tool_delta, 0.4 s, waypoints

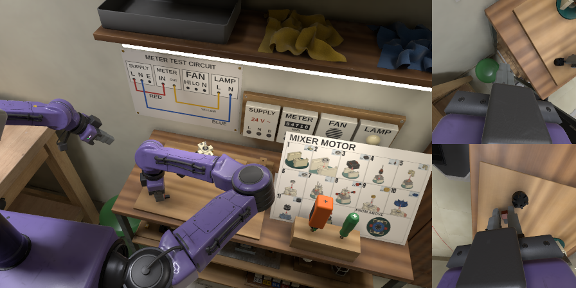R -186 912 588, 0 100 0, -15 0 99, 18. L -372 820 755, 45 84 29, 53 0 -85, 0. Base. Camera 947, 0 74 67, 100 0 0

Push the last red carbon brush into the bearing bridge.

R500500510500500500500 L500500500 B500500500
